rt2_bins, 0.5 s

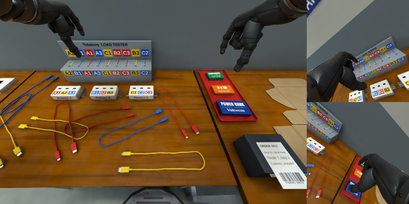R 502 -216 260, 0 0 -100, 100 3 0, 51, tips 15 1 124, 16 90 124, 6 44 75, -10 40 66, -21 39 60. L 575 233 272, 34 -2 -94, -94 -10 -33, 51, tips 15 -2 124, 16 -91 125, 6 -43 75, -10 -40 66, -21 -39 60. Base. Head 0 36. Camera 201 0 422, 64 0 -76, 0 -100 0

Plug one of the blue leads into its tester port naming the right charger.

0 117 165 79 127 128 153 196 129 143 115 129 113 117 128 128 128 128 128 128 128 128 128 108 132 117 102 180 169 204 128 114 128 128 143 128 128 128 128 128 128 128 128 128 128 128 128 128 128 128
